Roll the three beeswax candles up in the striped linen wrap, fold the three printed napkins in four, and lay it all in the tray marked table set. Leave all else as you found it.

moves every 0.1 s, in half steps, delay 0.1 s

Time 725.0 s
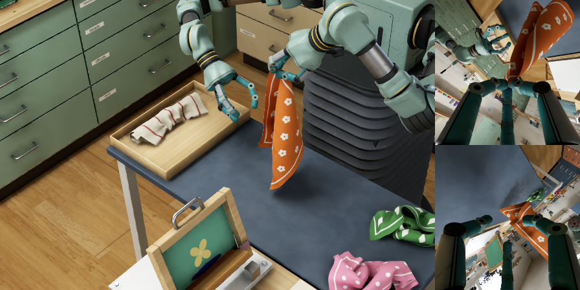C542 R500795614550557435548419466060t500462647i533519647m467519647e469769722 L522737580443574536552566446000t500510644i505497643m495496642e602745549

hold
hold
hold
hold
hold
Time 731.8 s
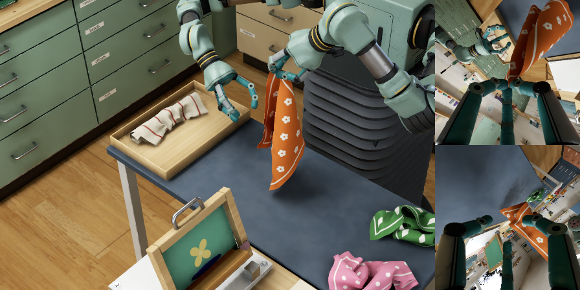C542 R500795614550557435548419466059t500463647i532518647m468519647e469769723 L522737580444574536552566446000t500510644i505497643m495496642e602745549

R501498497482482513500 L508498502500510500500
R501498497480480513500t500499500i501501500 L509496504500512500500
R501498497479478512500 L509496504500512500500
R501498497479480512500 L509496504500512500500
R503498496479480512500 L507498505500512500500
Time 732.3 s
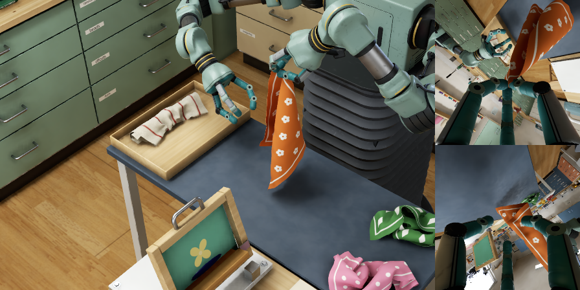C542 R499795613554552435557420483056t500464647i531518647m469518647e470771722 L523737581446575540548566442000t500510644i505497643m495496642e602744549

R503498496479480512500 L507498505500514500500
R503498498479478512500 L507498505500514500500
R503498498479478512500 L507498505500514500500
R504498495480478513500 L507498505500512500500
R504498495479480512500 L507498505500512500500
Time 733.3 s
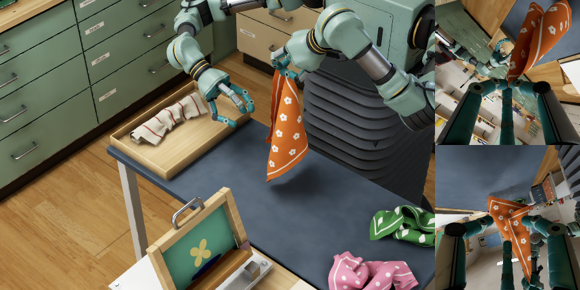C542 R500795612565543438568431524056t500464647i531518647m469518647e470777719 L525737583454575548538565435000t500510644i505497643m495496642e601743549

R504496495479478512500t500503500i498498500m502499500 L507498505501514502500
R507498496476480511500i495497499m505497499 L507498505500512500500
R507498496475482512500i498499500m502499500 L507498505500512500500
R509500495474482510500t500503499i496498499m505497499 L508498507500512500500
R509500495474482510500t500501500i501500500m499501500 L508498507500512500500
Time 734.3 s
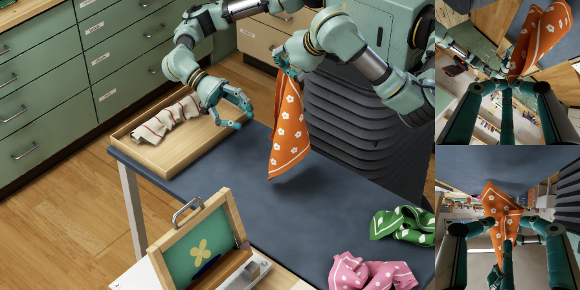C542 R502795610575533443566457562050t500467646i529516646m472517646e471783712 L527737585463575556526566429000t500510644i505497643m495496642e600741550

R513502490474482510500 L508496507500512500500
R513500490474484510500 L507496505500512500500
R514500492474484510500 L507498505500512500500
R511500491474482510500 L507498505500510500500
R512502493474482510500 L507498505500510500500
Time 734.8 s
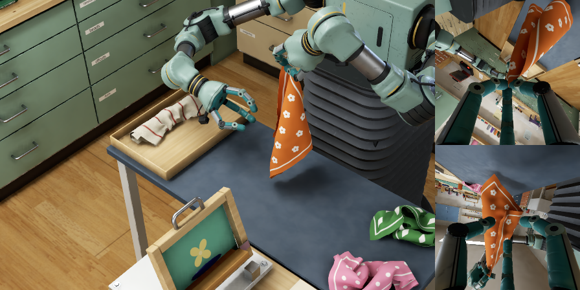C542 R504796608580528447560474576050t500467646i529516646m472517646e472786708 L528737586468575559520566427000t500510644i505497643m495496642e599740551

R511502491474482510500 L507498505500512500500
R512502493474484510500 L506498503500512500500
R510500494479486507500 L505498504501510502500
R510500494482490505500
R509500495488492502500 L505498504500506500500
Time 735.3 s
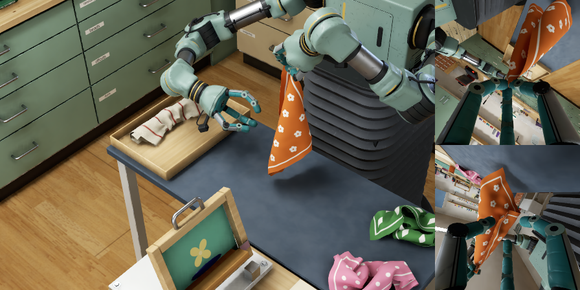C542 R506797606584524452551492585050t500467646i529516646m472517646e473789704 L529737587473574561515566426000t500510644i505497643m495496642e599738551

R510500494489492501500
R509498495489492501500 L505498502500504500500
R509498495489494501500 L505498502500504500500
R508498498491496500500
R506498499
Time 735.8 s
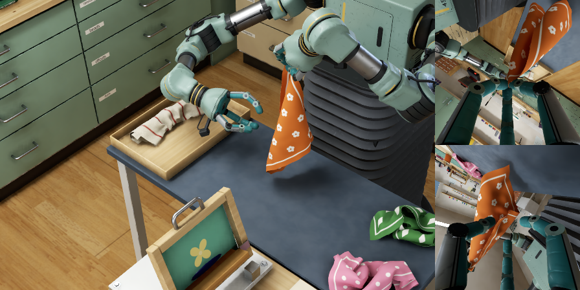C542 R508797605586521454547499588050t500467646i529516646m472517646e474790701 L529737587475574562512566426000t500510644i505497643m495496642e598738551

hold
hold
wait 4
R517500493t500502500i498499500m502498500
R532504487t500505498i494497498m507496498
R542506481t500501500i498499500m502499500
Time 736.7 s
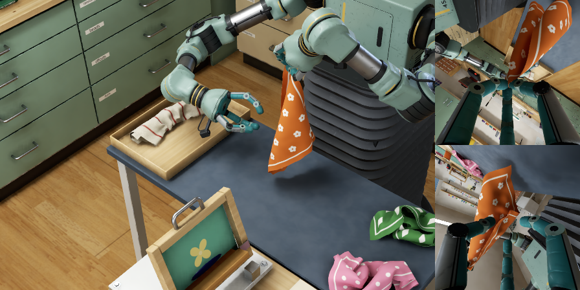C542 R508797605587520454546500589049t500468646i528516646m472516646e474791700 L529737587475574562512566426000t500510644i505497643m495496642e598738552

R544508480501500502500i500500501
R545506482m497501501
R542506481t500502501i498499501m501499501
R540506482t500503499i496498499m504498499
R537506484t500503500i498499500m502499500
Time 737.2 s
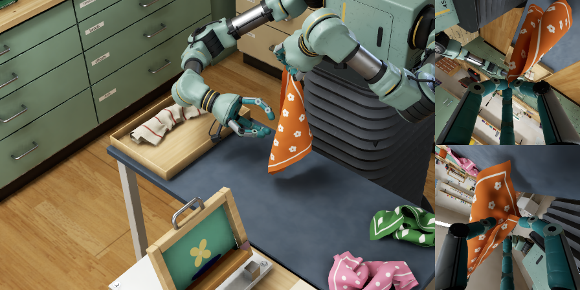C542 R516799601587521455546500589045t500469647i526515647m474515647e476793697 L529737587475574562512566426000t500510644i505497643m495496642e598738552

R535504485t500501500
R535502485
R532502484
R529504486
R520502491
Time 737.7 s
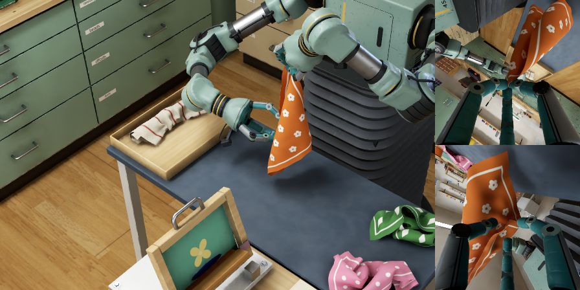C542 R523800598587521455546500589040t500472647i525514647m476514646e477796694 L529737587475574562512566426000t500510644i505497643m495496642e598738552

R514500497
hold
hold
hold
hold
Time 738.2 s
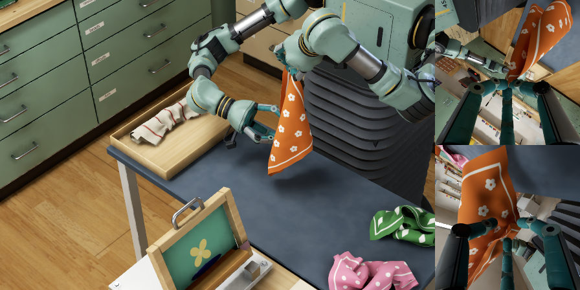C542 R526801597587521455546500589040t500472647i525514647m476514646e478797693 L529737587475574562512566426000t500510644i505497643m495496642e598738552

hold
Rt500503500i497499500m502499500
Rt500504499i494497498m505497498
Rt500502500i498499500m502499500
Rt500505498i493496497m507496497
Rt500502501i499499501m501499501
Rt500503499i497498499m503498499
Rt500500501i502501501m498501502
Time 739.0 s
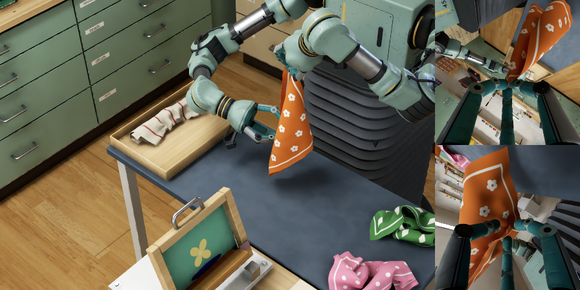C542 R526801597587521455546500589028t500477646i518511645m482511645e478797693 L529737587475574562512566426000t500510644i505497643m495496642e598738552

Ri501501501m499501501
Rt500502501i499500501m501500501
Rt500503499i496498499m504498499
Rt500502500i498499500m502499500
Rt500505498i493496497m507496497
Rt500502501i499499501m501499501
Rt500502499i497498499m503498499
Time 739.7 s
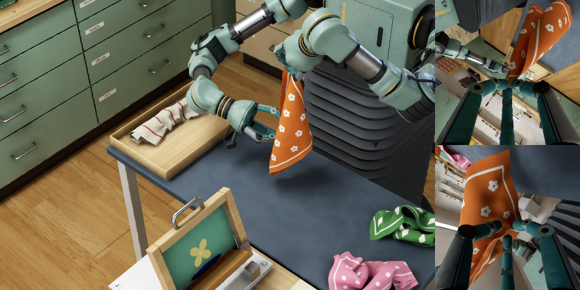C542 R525801597587521455546500589022t500481646i516510646m484510646e478797693 L529737587475574562512566426000t500510644i505497643m495496642e598738552

Rt500506497i492495496m508495496
Rt500502499i497498499m503499499
Rt500505498i494497497m506497497
Rt500495503i505503503m495503503
Rt500501500i497498499m503498499
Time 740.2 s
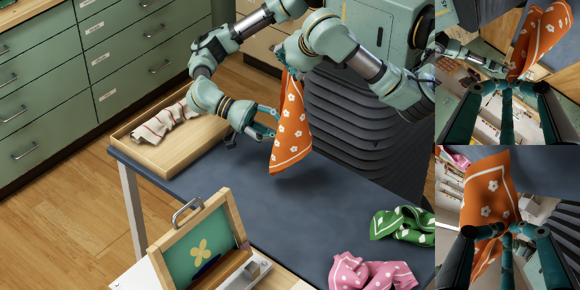C542 R525801597587521455546500589009t500486644i510506644m490506644e478797693 L529737587475574562512566426000t500510644i505497643m495496642e598738552

Rt500498502i504502503m496502503
Rt500502499i498499499m502499499
Rt500508496i491495495m509495495
Rt500500501i500500501m500500501
Rt500502500i497498499m503498499
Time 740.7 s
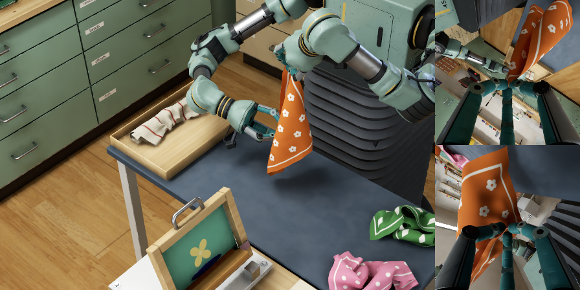C542 R525801597587521455546500589002t500489643i507504642m493504642e478797693 L529737587475574562512566426000t500510644i505497643m495496642e598738552

Rt500495502i505503503m495503503
Rt500504499i495497498m505497498
Rt500510495i489493493m511493493
Rt500514493i484491489m516491489
Rt500495502i503502503m494503503
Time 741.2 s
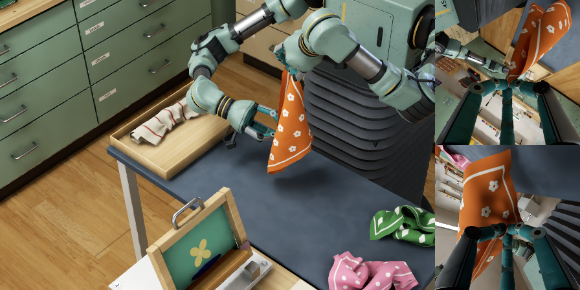C542 R526801597587521455546500589000t500490644i505503643m494503643e478797693 L529737587475574562512566426000t500510644i505497643m495496642e598738552

Rt500500501i500500501m500500501
Rt500506498i492496496m508495496
Rt500513493i485491489m516491489
Rt500513493m516491489
Ri486491490
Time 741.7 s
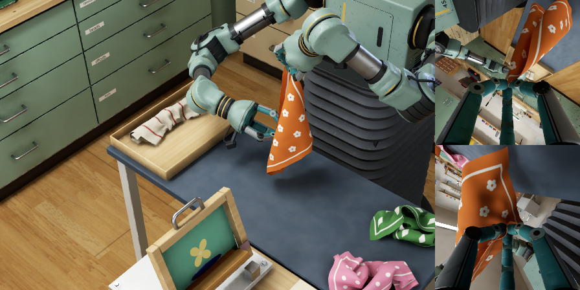C542 R525801597587521455546500589000t500490644i505503643m494503643e478797693 L529737587475574562512566426000t500510644i505497643m495496642e598738552

Rm515492490
hold
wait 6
R505482509506504499500 L501496502497496504500
R505468518511508499500 L498496501497494506500
R507454526514510497500 L496496500495492507500
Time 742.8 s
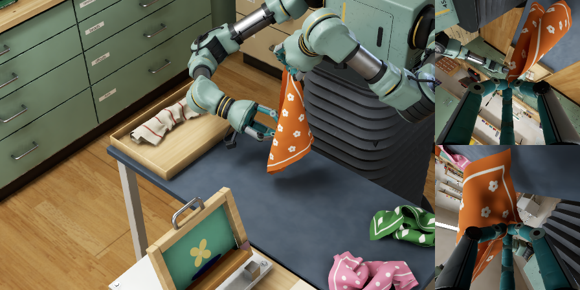C542 R526801597586521455547500588000t500490644i505503644m494503644e478796694 L529737587475575562512566426000t500510644i505497643m495496642e598738552

R509450529516512496500 L494496501493490508500
R510448531516512496500 L489498501493490508500
R510450531517512497500 L488498500493490508500
R510450531517512497500 L487498501494490510500
R509452532517512497500 L487498501494490510500
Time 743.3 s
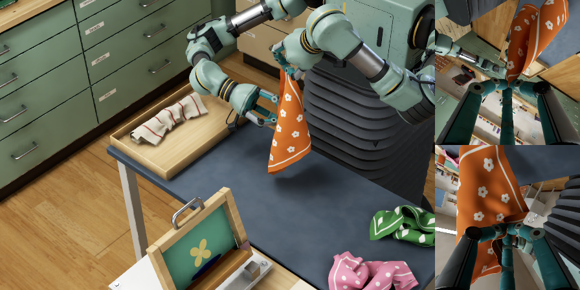C542 R527792602583525450553489584000t500490644i505503644m494503644e475791700 L527737586467575556513563424000t500510644i505497643m495497642e599739551

R509452532516512496500 L485498502494490510500
R509452532516514496500 L484498500495490507500
R510452534518514495500 L482498501494488506500
R510450534519516494500 L479500503491488505500
R511450535520518491500 L476502502491486505500
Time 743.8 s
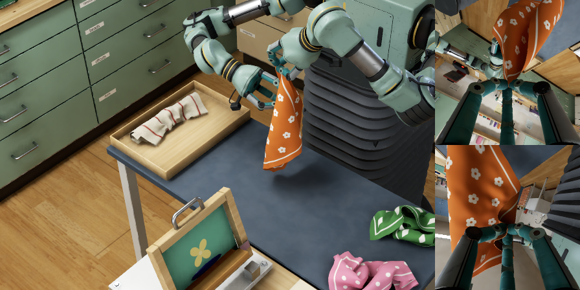C542 R528783608579529446560478577000t500490644i505503644m494503644e472784707 L523737586459575551515561422000t500510644i505497643m495496642e598740551

R510450538522518490500 L472504504491486505500
R510450538522518490500 L470506503491486505500
R508450539522518490500 L468510504490486503500
R510452538522518490500 L465512503490486503500
R510454538523518492500 L464512506492488502500
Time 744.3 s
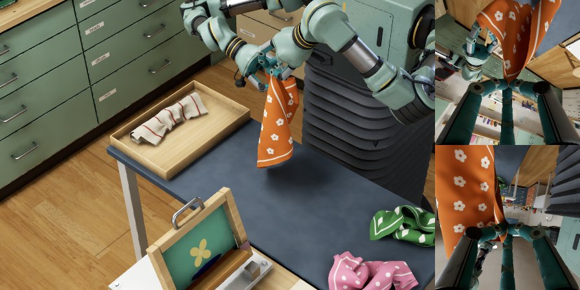C542 R529772616573533440568462563000t500490644i505503644m494503644e469774716 L516739586452577541522556420000t500510644i505497643m495496642e595740553

R509456536523518492500 L463514507493488504500
R506458536521518493500 L463514504491486505500
R507462533520518491500 L464516506491486505500
R507466533520518491500 L464514506490486503500e470510517
R506470531520518491500 L467514507492488502500e469508518
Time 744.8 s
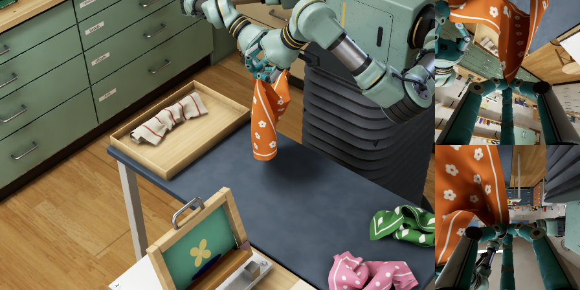C542 R529765622568538437572451548000t500491644i505503644m494503644e469767722 L508742587447578533528552419000t500510644i505497643m495496642e592741555

R504472528520518491500 L467514507494488501500
R505474525517518490500 L467516507496490500500
R504476523516516491500 L467518507495490498500
R504476523516516491500 L467518507495490498500
R504478523516516491500 L467518507495490498500
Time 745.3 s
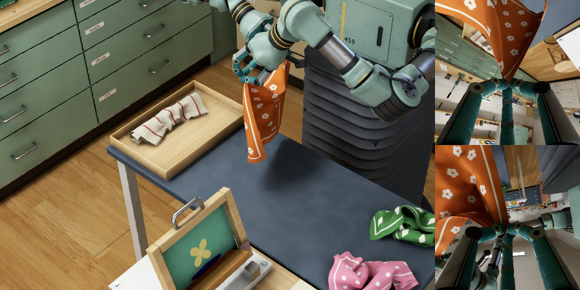C542 R530760628562542434574441532000t500491644i505503644m494503644e469761727 L501746588445580525534549419000t500510644i505497643m495497642e586742558

R504478523516518491500 L467520507496490500500
R504480523517518490500 L468522509496490500500
R503482521517518490500 L468522509494490501500
R502484520516516491500 L468522509493490499500
R501486518516516491500 L468524509495490498500
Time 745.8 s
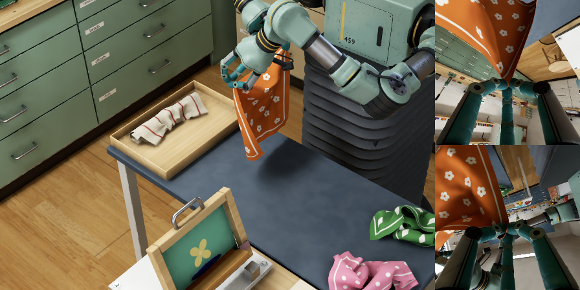C542 R529756632557546432573433516000t500491644i505503644m494503644e470756731 L493750589444581518540546420000t500510644i505497643m495497642e581743561

R502490515516516491500 L468522509495490498500
R501492511 L479516507
hold
hold
hold
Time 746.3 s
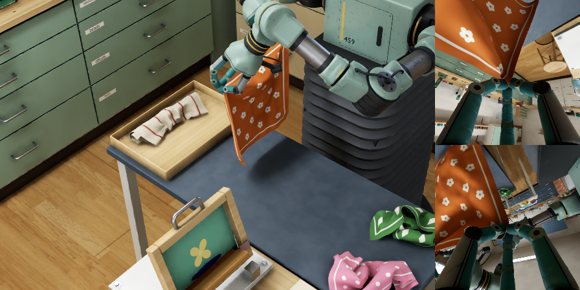C542 R529755635553550431570429503000t500490644i505502644m494503644e471754733 L487755590444582512545542421000t500510644i505497643m495497642e577743565

hold
hold
L503498501
R504498500500502500500
hold
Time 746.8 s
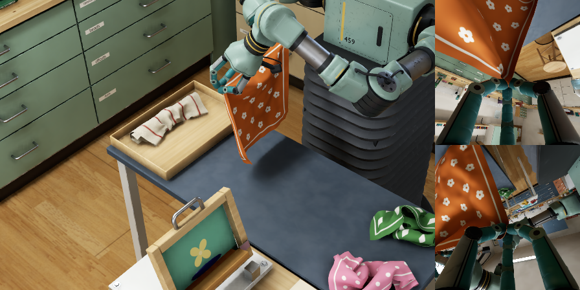C542 R529755635553550431570429503000t500490644i505502644m494503644e471754734 L487755590444582512545542421000t500510644i505497643m495497642e577744565

hold
hold
hold
hold
hold
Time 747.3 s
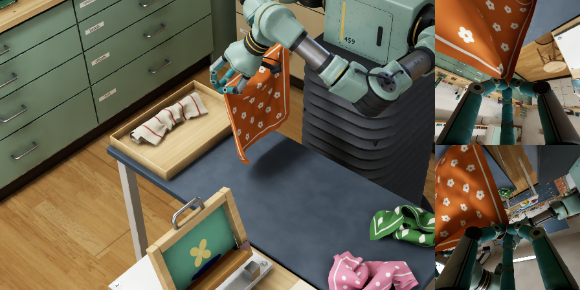C542 R529755635553550431570429502000t500490644i505502644m494503644e471754734 L487755590444582512545542421000t500510644i505497643m495497642e577744565

hold
hold
hold
R501498502509504504500 L501498502500492500500
R502498503517510509500 L499498503499486498500
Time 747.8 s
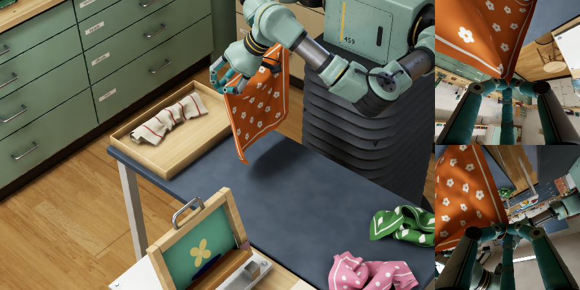C542 R529755635553550431570429502000t500490644i505502644m494503644e471754734 L487755590444582512545542421000t500510644i505497643m495497642e577744565

R500498504523514512500 L498500505498480497500
R500500504526514513500 L498500505498476497500
R500500504527514515500 L496502505498476497500
R500500504528516514500 L496502505498476497500
R500500504527516515500 L496502505498476497500
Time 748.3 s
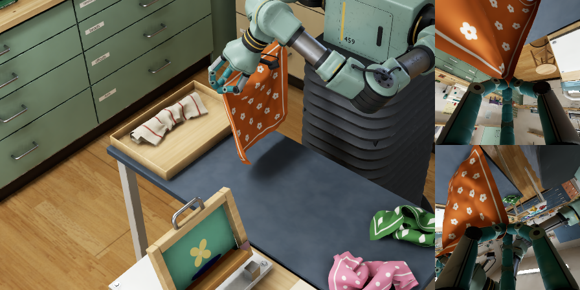C542 R528756636544563435575435487000t500490644i505502643m495503644e469748728 L486756591444583504555541427000t500510644i505497643m495497642e576742566

R502500503527516515500 L496502505498476497500
R503498505527516515500 L497500506498476497500e487478519
R503498505527516515500e500450454 L497502506498476497500
R500500504527516515500 L497502506498476497500
R500500504527514515500 L496500505498476497500
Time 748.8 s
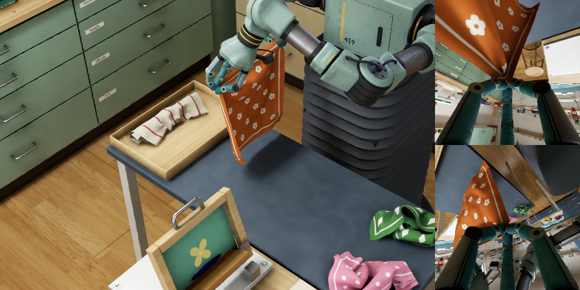C542 R527757637530578444578447467000t500491644i505502643m495504644e468739718 L485757591447585494568538437000t500510644i505497643m495497642e573739569

R500500504527514515500 L496502505498476497500
R502500503528516514500 L496502505498476497500
R502500503527516515500 L496502505498476497500
R502500503526514513500 L496500505498476497500
R502500503519510510500
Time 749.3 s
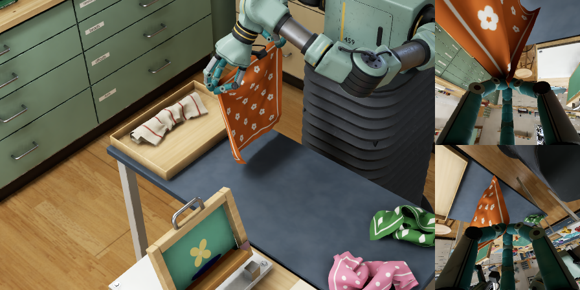C542 R526757638516589458578462451000t500491644i505502643m494504644e470728709 L483757592451586485578536449000t500510644i505497643m495497642e570735573

R504498503510506506500 L501498502499490498500
R504498503 L503498501
hold
hold
hold
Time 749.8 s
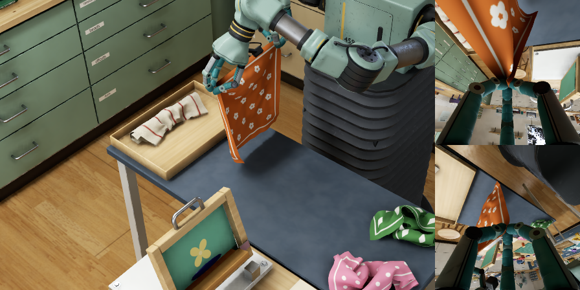C542 R526758639511593464577470444000t500491644i505502643m494504644e471724705 L483758592454586480583534455000t500510644i505497643m495497642e569734576

hold
hold
hold
hold
hold
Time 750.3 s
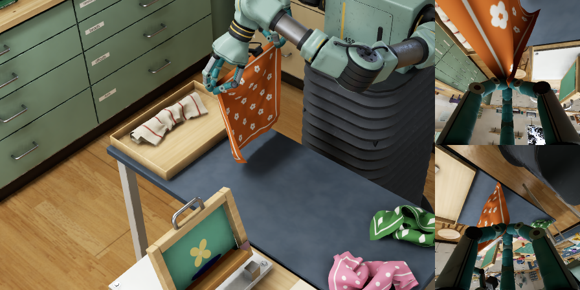C542 R526758639511593464577470444000t500491644i505502643m494504644e471724705 L483758592454586480583534455000t500510644i505497643m495497642e569734576

hold
hold
hold
hold
R506508499 L506508499
R508520498 L511520499
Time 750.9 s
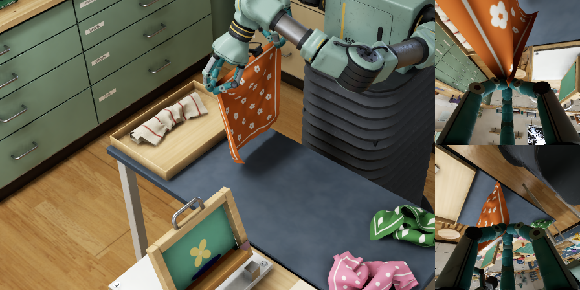C542 R526758639511593464577470444000t500491644i505502643m494504644e471724705 L483758592454586480583534455000t500510644i505497643m495497642e569734576

R513530495 L514530497
R515534494499500498500 L518532495502500499500
R518534492 L520534491
R522534490 L522534490502502499500
R524534486 L524534489
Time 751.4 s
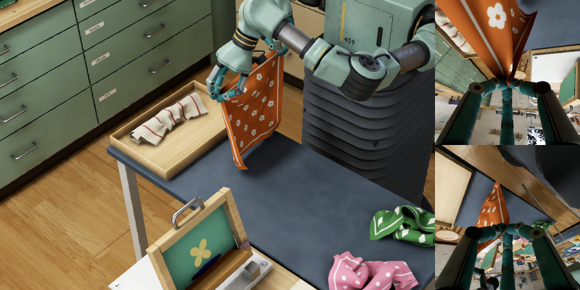C542 R528764638511593464577469444000t500491644i505502643m494504644e470727703 L485764591454587481583534455000t500510644i505497643m495497642e570738573

R528536484499502498500 L528534484501504497500
R532536480 L532534480500504496500
R536536478500502496500 L535536476499506494500
R538536474500502496500 L538536474499506494500
R540536473500504496500e503516448 L539536471499506494500
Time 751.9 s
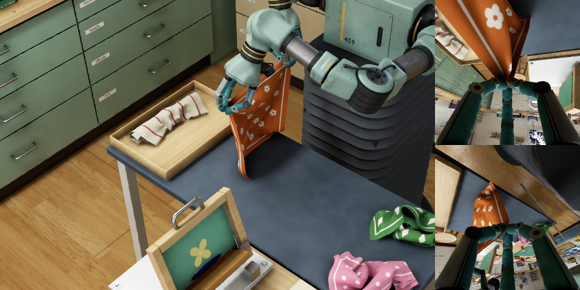C542 R533772634512592464576468444000t500491644i505502643m494504644e470730695 L490772588455588482582532453000t500510644i505497643m495497642e574743567

R538536470498504497500 L540536469500506496500
R539534467497506495500 L539534467500506496500
R539534464 L539534467500506496500
R539534464497506495500e508562424 L540534466500506496500
R539534464497506495500e513592413 L542534465500506496500
